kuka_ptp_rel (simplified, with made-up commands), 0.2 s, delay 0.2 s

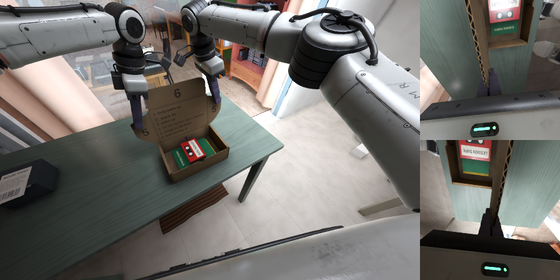R joints 103 5 -102 43 93 -98 -69, 616 -144 988, 5 -25 -97, 96 26 -2, 2. L joints 107 14 -104 65 104 -103 -23, 529 142 989, -10 24 -97, -95 -32 2, 2. Torso joints 332. Base. Head -12 49. Camera 147 -16 1299, 65 -14 -75, -21 -98 0

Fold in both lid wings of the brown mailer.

R: PTP_REL {A1 0.35, A2 2.11, A3 0.49, A4 4.16, A5 0.07, A6 -0.15, A7 7.89}
R: GRIP(0.0)
L: PTP_REL {A1 0.29, A2 0.50, A3 0.15, A4 2.07, A5 0.48, A6 0.16, A7 7.39}
L: GRIP(0.1)
